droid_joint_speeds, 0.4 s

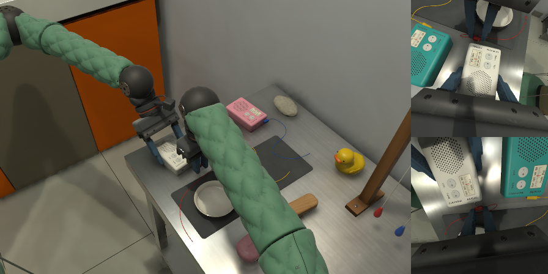R joints 86 34 -86 114 88 -93 -17, 670 -28 32, -1 0 -100, 99 12 -1, 17. L joints 79 53 -85 125 91 -54 166, 637 61 19, 8 -61 -79, -99 -12 0, 70. Torso joints 450. Camera 356 -506 773, 38 55 -74, 82 -57 0

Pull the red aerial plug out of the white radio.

[0.00, 0.01, 0.00, 0.00, 0.00, 0.00, -0.01, 1.00, 0.00, 0.00, 0.00, 0.00, 0.00, 0.00, 0.00, 0.46, 0.000]
